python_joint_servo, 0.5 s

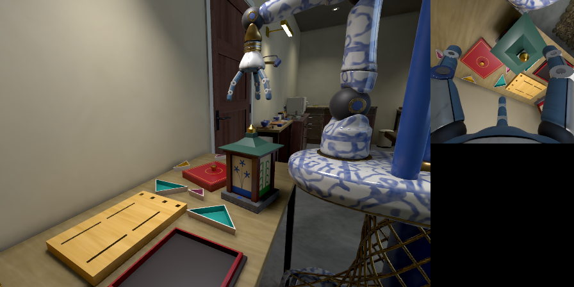R joints -19 -7 -5 113 0 74 -76, 365 78 367, 0 1 -100, -2 100 1, 142, tips 0 -82 147, 70 41 147, -71 41 146. Torso joints 570. Base. Camera 126 775 364, 48 -84 -23, -87 -49 -3
arm.servo_j([-0.336, -0.130, -0.082, 1.968, -0.005, 1.300, -1.333])
arm.gripper.move(0.142)
arm.move_thumb(0.000, -0.082, 0.147)
arm.move_index(0.070, 0.041, 0.147)
arm.move_middle(-0.071, 0.041, 0.146)
torso.move(0.570)
base.move(0.000, 0.000, 0.000)

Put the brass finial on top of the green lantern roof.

arm.servo_j([-0.187, -0.054, -0.237, 1.844, -0.017, 1.351, -1.362])
arm.move_index(0.071, 0.041, 0.146)
